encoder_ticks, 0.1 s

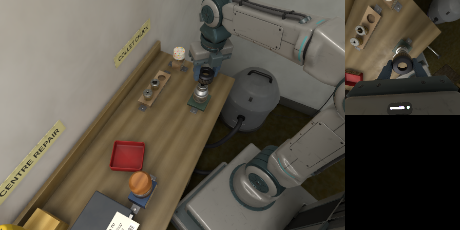R joints 2 -8 -4 115 -1 73 -163, 387 -42 144, 0 0 -100, -40 -92 0, 52. Torso joints 347. Camera 94 375 695, 38 -37 -85, -66 -75 3
2076,1954,1999,3352,2039,2884,196,52,347

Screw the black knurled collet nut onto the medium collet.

2075,1964,1998,3387,2039,2839,197,42,347
